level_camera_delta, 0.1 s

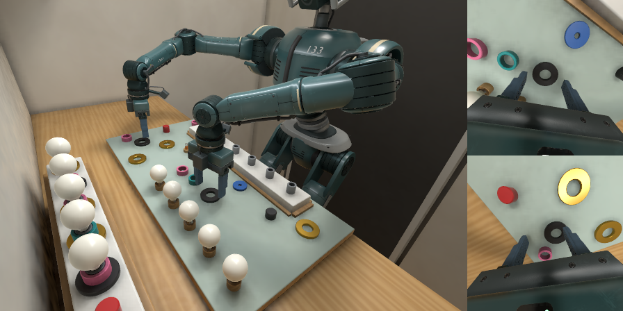R -307 403 815, 0 100 0, 38 0 -93, 70. L -41 408 508, 0 100 0, 79 0 -61, 70. Base. Camera 1287, 3 52 85, 100 -5 0

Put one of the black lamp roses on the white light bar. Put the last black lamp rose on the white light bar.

R496503478 L500510501 B500500500
